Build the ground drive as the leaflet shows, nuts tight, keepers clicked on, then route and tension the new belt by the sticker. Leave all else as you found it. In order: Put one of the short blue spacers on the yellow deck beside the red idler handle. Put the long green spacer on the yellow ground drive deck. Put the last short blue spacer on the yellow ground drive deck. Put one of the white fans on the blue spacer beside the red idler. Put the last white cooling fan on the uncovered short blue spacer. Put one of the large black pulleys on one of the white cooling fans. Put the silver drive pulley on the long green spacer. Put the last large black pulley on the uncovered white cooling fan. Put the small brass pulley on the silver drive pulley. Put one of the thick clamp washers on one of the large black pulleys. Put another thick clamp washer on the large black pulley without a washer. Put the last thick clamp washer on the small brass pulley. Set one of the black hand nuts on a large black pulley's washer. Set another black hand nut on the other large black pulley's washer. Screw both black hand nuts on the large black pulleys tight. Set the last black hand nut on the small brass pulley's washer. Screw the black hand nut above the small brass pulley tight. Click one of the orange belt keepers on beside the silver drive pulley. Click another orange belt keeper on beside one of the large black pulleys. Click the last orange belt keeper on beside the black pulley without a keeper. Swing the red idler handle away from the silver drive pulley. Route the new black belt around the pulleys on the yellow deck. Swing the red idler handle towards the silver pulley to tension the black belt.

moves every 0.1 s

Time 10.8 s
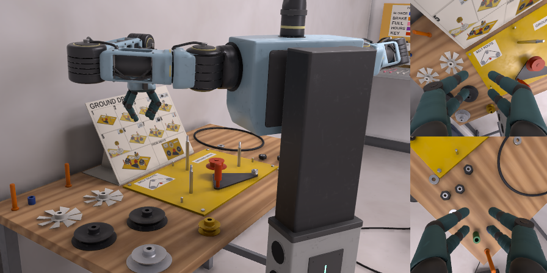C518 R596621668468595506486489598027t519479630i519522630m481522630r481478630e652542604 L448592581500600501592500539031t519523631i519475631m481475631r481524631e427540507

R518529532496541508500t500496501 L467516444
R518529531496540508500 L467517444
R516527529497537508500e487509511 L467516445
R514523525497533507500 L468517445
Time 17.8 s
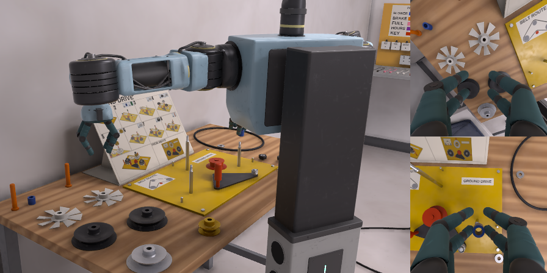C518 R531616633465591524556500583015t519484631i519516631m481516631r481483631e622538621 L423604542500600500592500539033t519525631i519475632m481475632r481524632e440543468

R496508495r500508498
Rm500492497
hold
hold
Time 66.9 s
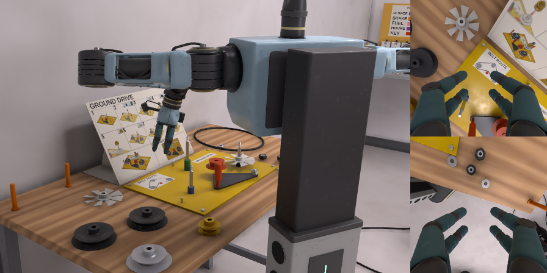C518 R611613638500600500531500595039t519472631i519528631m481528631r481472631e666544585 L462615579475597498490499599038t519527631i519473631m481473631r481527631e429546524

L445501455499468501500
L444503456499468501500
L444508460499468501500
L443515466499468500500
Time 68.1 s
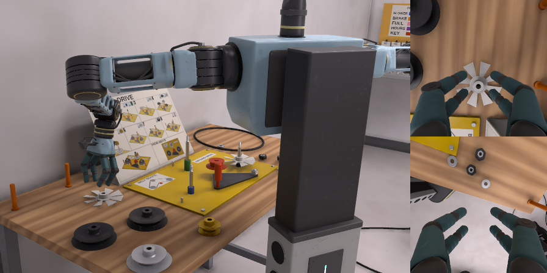C518 R611613638500600500531500595039t519472631i519528631m481528631r481472631e666543586 L417637559486597478417501556038t519527631i519473631m481473631r481527631e427548503

L500502499
hold
hold
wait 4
L502500500
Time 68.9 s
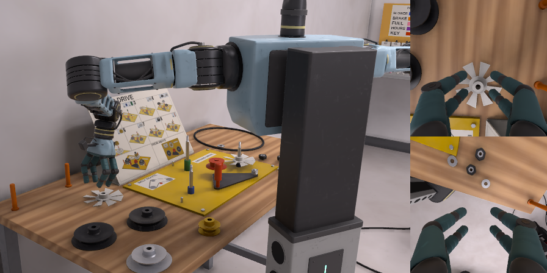C518 R611613638500600500531500595039t519472631i519528631m481528631r481472631e666543586 L417637559486597479417500556038t519527631i519473631m481473631r481527631e427548503

hold
hold
hold
hold
L501505499
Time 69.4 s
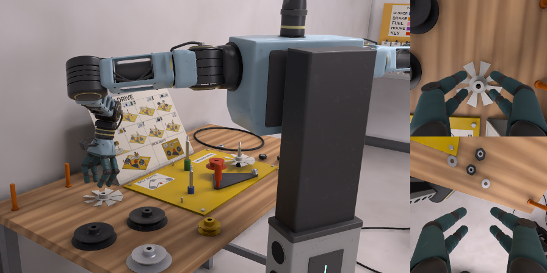C518 R611613638500600500531500595039t519472631i519528631m481528631r481472631e666543586 L417638560486597479417500556038t519527631i519473631m481473631r481527631e427548504

L501511499
L502519499500500501500
L501524499
L501524499
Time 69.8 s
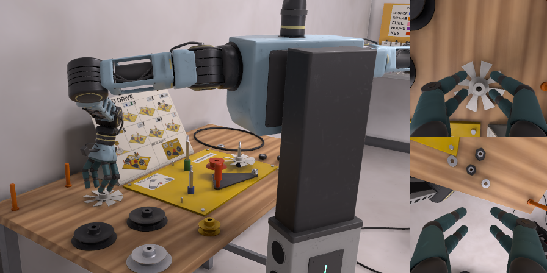C518 R611613638500600500531500595039t519472631i519528631m481528631r481472631e666543586 L418643560485597478417500556038t519527631i519473631m481473631r481527631e427550506

L501519499
L501512499
hold
hold
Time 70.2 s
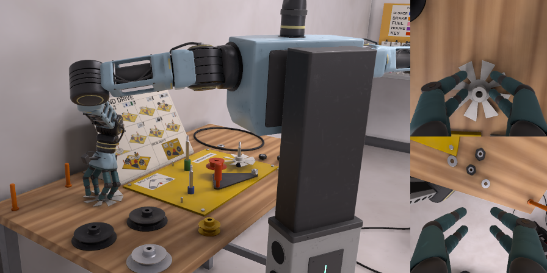C518 R611613638500600500531500595039t519472631i519528631m481528631r481472631e666543586 L418648560485597479417500556038t519527631i519473631m481473631r481527631e428552508

Lt500495500i500505500m500505500r500495500
hold
Lt500495500m500505500
Lt500495500i500504500m500505500r500495500
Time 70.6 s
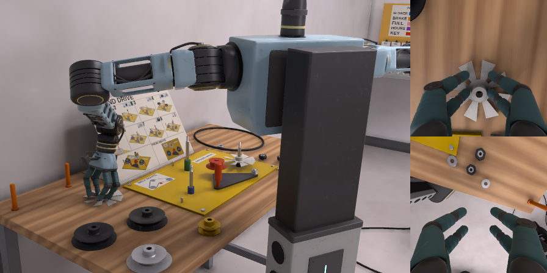C518 R611613638500600500531500595039t519472631i519528631m481528631r481472631e666543586 L418648560485597479417500556030t519523631i519477631m481477631r481523631e428552508

Lt500495500i500504500m500505500
Lt500497499i500505499m500505499r500495499
Lt500487495i500521492m500522491r500478491
Lt500477488i500535480m500537479r500463479
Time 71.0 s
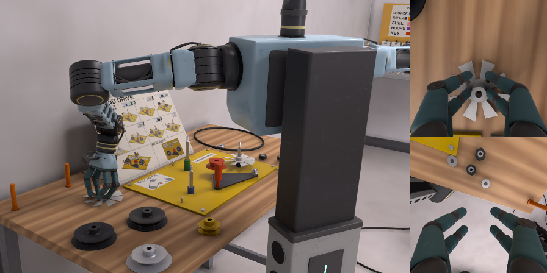C518 R611613638500600500531500595039t519472631i519528631m481528631r481472631e666543586 L418648560485597479417500556015t519516630i519485629m481480631r481521631e428552508

Lt500476487i500535477m500541474r500459474
Lt500510505i500486506m500502500r500497500
Lt500512505i500484507m500503500r500496500
hold
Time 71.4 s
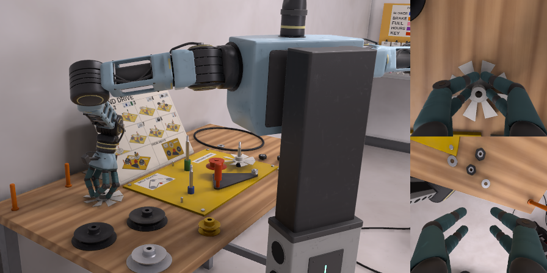C518 R611613638500600500531500595039t519472631i519528631m481528631r481472631e666543586 L418648560485597479417500556007t519514629i519490628m481479631r481521631e428552508

Lm500504500r500495500
Lm500505499
Lr500494499
Lt500499500m500506498
Lr500493498
Lm500507498
Lm500508498
L501496499r500492498
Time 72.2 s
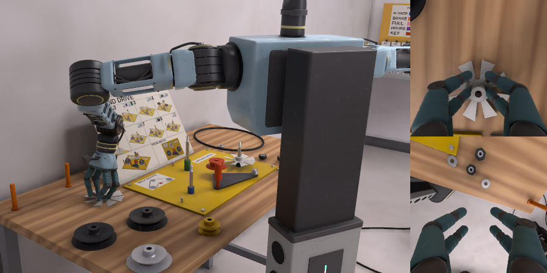C518 R611613638500600500531500595039t519472631i519528631m481528631r481472631e666543586 L418648560485597479417500556020t519518631i519482631m481479632r481520632e428552508

L503488500m500509497r500492497
L513480501500499500500r500491497
L529473503500498500500m500510497
L545470504500497499500
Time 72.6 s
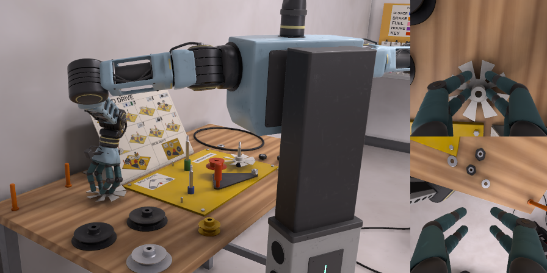C518 R611613638500600500531500595039t519472631i519528631m481528631r481472631e666543586 L420644560485597479417500556020t519518631i519482631m481479632r481521632e427550506

L554468506500497499500m500511497r500490497e499492503
L558467506499496499500r500489496
L559467506499496500500m500512496
L560467506499496500500
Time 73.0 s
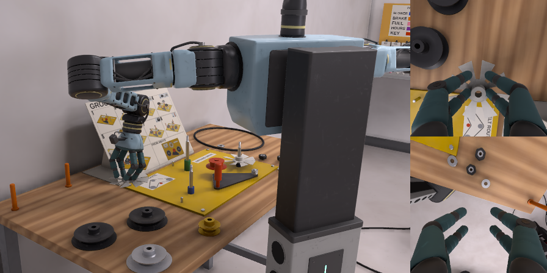C518 R611613638500600500531500595039t519472631i519528631m481528631r481472631e666543586 L441632562486597478415500552020t519518631i519482631m481479632r481520632e427548507

L560467506500496499500m500513496r500488496
L560467506500496499500
L560467506500496499500m500514495r500487495
L561468506e503495538
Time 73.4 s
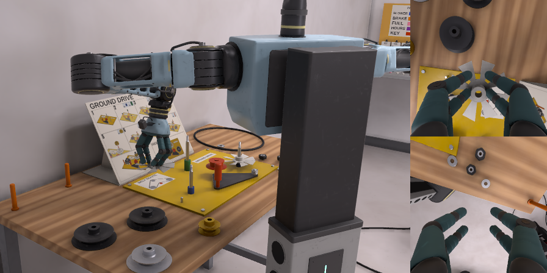C518 R611613638500600500531500595039t519472631i519528631m481528631r481472631e666543586 L461621564487597478412499548020t519518631i519482631m481479632r481521632e427548515

L560468506499497499500m500515495r500486495
L558477506499496499500
L553494505m500516495r500485495
L542510504500497499500
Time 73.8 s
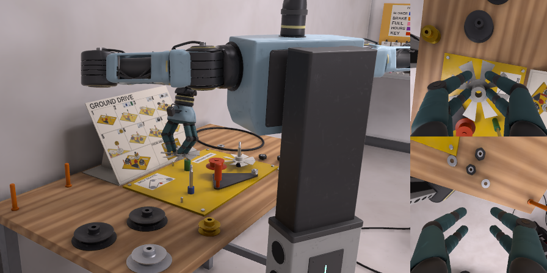C518 R611613638500600500531500595039t519472631i519528631m481528631r481472631e666543586 L481613566488597477411499545020t519518631i519482631m481479632r481521631e430547530

L525520502m500517494r500484494
L511519500
Lr500483494
L501505498m500518493
